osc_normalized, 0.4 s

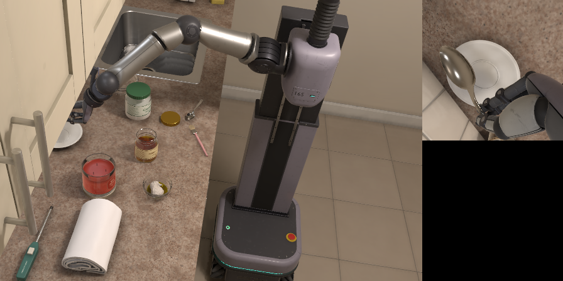R 327 -764 115, 15 -95 -27, -2 27 -96, 0, tips 13 32 104, 20 43 106, 5 43 105, -9 36 47. Camera 1494 -300 1193, -73 1 -68, -10 99 12

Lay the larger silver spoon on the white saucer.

[-0.062, -0.090, -0.170, 0.000, 0.000, 0.000, 1.00, 0.000, 0.000, 0.000, 0.000, 0.000, 0.000, 0.000, 0.000, 0.000, 0.000, 0.000, 0.000]
